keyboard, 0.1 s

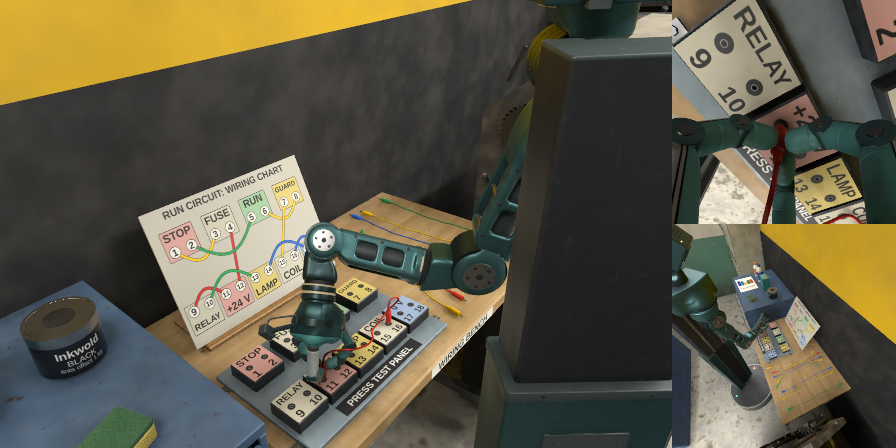R -55 697 704, 0 100 0, 20 0 98, 9, tips 0 -14 136, 9 5 134, -12 7 136. Base. Camera 757, -2 48 87, 100 4 0

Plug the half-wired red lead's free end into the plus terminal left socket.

> z9 thumb 0 -1 0
